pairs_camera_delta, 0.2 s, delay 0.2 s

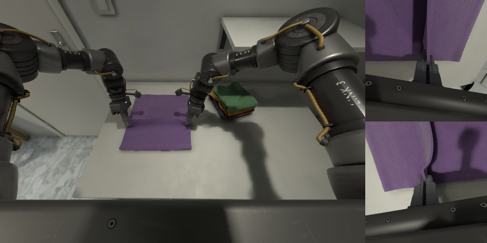R 26 0 653, -27 74 61, 0 -64 77, 3. L -272 7 647, 9 87 49, 0 49 -87, 3. Base. Head 0 54. Camera 572, 0 -58 -81

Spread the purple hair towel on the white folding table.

R: position x=+0 y=+0 z=+2 rotation rx=+0.0 ry=+0.1 rz=+0.0 grip=-1 | L: position x=-1 y=+1 z=+3 rotation rx=-0.2 ry=+0.1 rz=+0.0 grip=-1 | head pan=+0.0 tilt=-0.1
